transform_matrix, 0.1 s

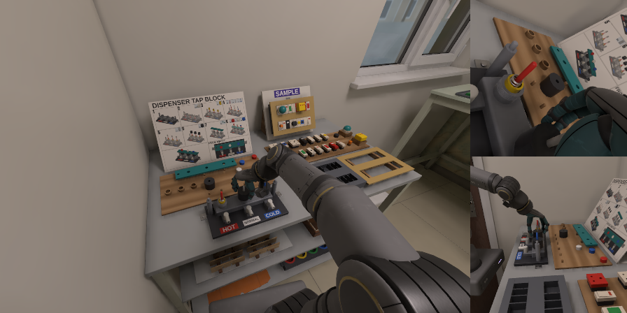R 407 37 74, -1 0 -100, 77 64 0, 45, tips 12 11 105, 18 68 106, 3 68 106. Camera 23 142 538, 77 -15 -62, -20 -98 0
matrix: -0.641 0.767 -0.005 0.407 0.767 0.641 -0.001 0.037 0.003 -0.004 -1.000 0.074; gripper: 0.045; thumb: 0.012 0.011 0.105; index: 0.018 0.068 0.106; middle: 0.003 0.068 0.106

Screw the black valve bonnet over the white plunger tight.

matrix: -0.951 0.311 0.005 0.408 0.311 0.951 -0.003 0.036 -0.006 -0.002 -1.000 0.075; thumb: 0.012 0.010 0.105
